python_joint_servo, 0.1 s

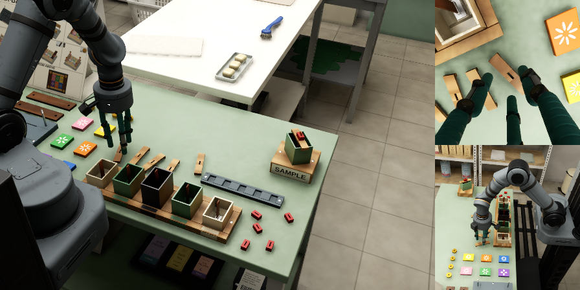R joints -71 75 38 112 -10 35 -33, 460 118 42, -1 -1 -100, -35 94 -1, 47. Torso joints 792. Base. Camera -326 -527 847, 71 31 -63, 42 -91 3
arm.servo_j([-1.239, 1.318, 0.670, 1.955, -0.175, 0.606, -0.571])
arm.gripper.move(0.047)
torso.move(0.792)
base.move(0.000, 0.000, 0.000)

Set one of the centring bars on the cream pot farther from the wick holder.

arm.servo_j([-1.245, 1.329, 0.680, 1.964, -0.156, 0.570, -0.577])
